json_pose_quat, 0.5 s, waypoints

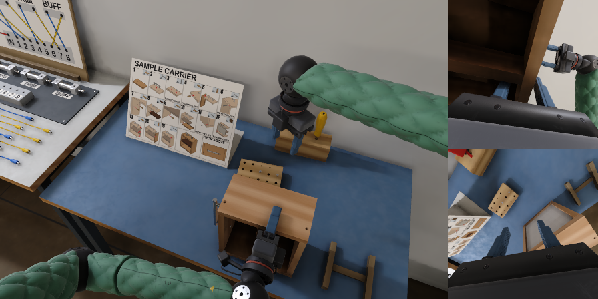R 796 -67 296, -1 0 -100, -51 -86 1, 58. L 612 -101 230, 100 2 0, 0 0 100, 44. Base. Camera 213 -130 931, 60 24 -76, 37 -93 0
{"right": {"position": [0.796, -0.067, 0.296], "rotation": [0.002, 0.964, -0.264, -0.004], "gripper": 0.058}, "left": {"position": [0.612, -0.101, 0.230], "rotation": [0.493, 0.495, 0.506, 0.505], "gripper": 0.044}, "base": [0.000, 0.000, 0.000]}

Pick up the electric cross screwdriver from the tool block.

{"right": {"position": [0.923, -0.063, 0.291], "rotation": [-0.001, 0.876, -0.482, 0.000]}, "left": {"position": [0.543, -0.100, 0.240], "rotation": [0.493, 0.495, 0.506, 0.506]}}
